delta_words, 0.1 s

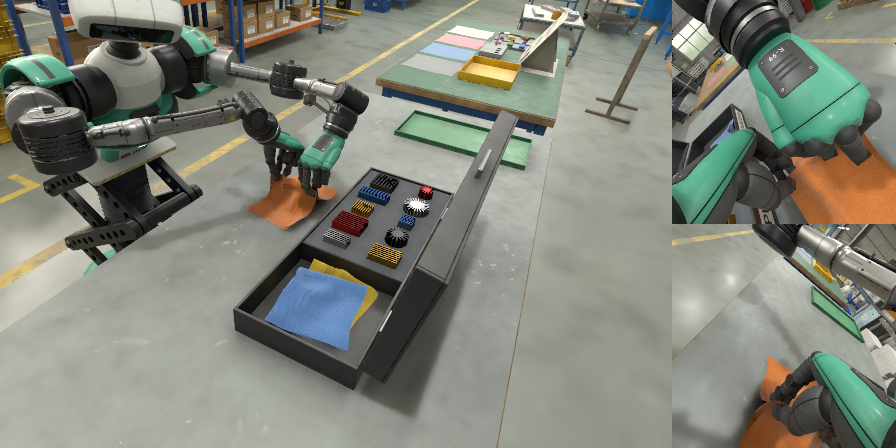R -92 528 896, 0 100 -1, 60 0 80, 0, tips 14 34 125, 25 47 125, 6 50 126, -10 43 56, -22 42 51. L -13 528 835, 0 100 0, 59 -1 80, 0, tips 15 -37 124, 25 -52 126, 5 -50 125, -10 -43 56, -22 -42 51. Base. Camera 588, 5 60 80, 100 -8 0

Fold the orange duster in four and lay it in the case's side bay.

R up 23 tipaway 0 open 1t505536483i493486493m498482489r500500499l500500500 L up 23 tipaway 0t504466483i495516492m500516490r500500500l500500500 B500500500
